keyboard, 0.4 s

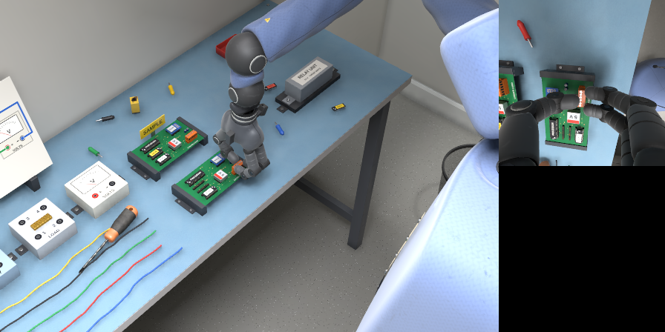R -14 1325 1222, -7 99 7, 74 10 -67, 6, tips 0 -15 157, 15 14 160, -15 14 160. Base. Camera 1373, 1 74 68, 100 -1 0

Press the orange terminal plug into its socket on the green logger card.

> f3 x6 thumb 0 2 0 index 0 -3 -2 middle 0 -3 -2
